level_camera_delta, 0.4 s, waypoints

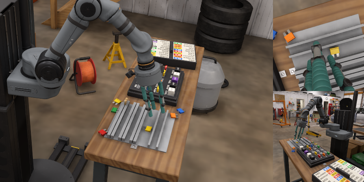R 171 856 1158, 30 95 -8, 20 -14 -97, 45. Base. Camera 927, 6 55 83, 99 -11 0

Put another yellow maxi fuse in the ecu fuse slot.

R491527451500501504500 B500500500
